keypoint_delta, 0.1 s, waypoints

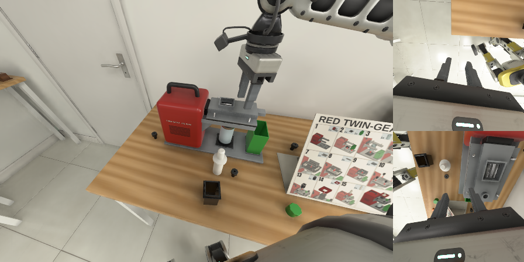R 136 197 325, 0 100 1, -7 -1 100, 48. L -382 155 163, 0 100 0, 91 0 -41, 34. Base. Head -16 45. Camera 512, 0 71 71, 100 0 0

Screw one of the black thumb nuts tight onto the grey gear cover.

R510540471537500512463500484 L501500500499501501499501501 B500500500 E503500
